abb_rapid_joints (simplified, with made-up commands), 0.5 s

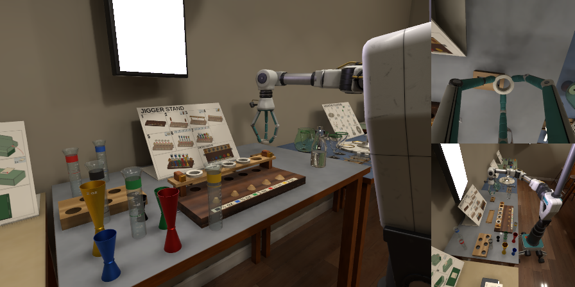R joints 105 60 -95 64 -88 94 -56, 631 -468 81, 0 0 -100, -50 -87 0, 42, tips 0 -27 198, 24 14 199, -24 14 199. Torso joints 254. Base. Camera 4 455 308, 71 -67 -21, -69 -72 -3
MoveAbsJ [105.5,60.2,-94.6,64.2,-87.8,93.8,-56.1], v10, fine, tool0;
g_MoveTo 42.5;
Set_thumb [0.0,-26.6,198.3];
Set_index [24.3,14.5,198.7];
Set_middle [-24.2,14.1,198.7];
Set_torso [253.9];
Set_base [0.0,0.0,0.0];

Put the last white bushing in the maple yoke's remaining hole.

MoveAbsJ [111.8,61.7,-94.8,88.1,-83.5,98.2,-33.5], v300, fine, tool0;
g_MoveTo 27.7;
Set_thumb [0.0,-8.5,193.3];
Set_index [-0.6,-0.4,189.8];
Set_middle [-0.1,-0.5,189.7];
Set_torso [252.4];
Set_base [-0.1,0.0,0.0];
